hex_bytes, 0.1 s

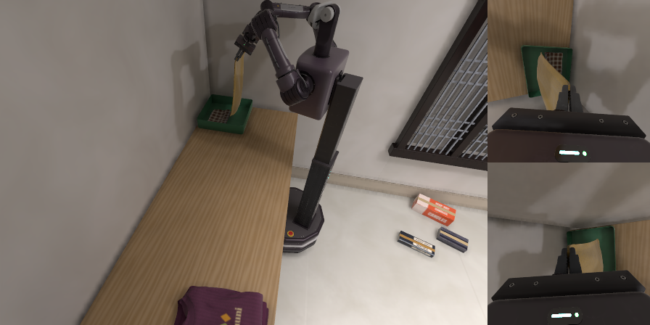R 26 615 1722, -40 82 41, 85 50 -18, 3. L -26 607 1481, -47 86 17, -85 -50 18, 3. Base. Camera 1145, 2 70 71, 100 -2 0

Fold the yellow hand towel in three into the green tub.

7E1836859800800800FFF80B7C585D800800800FEE800800800
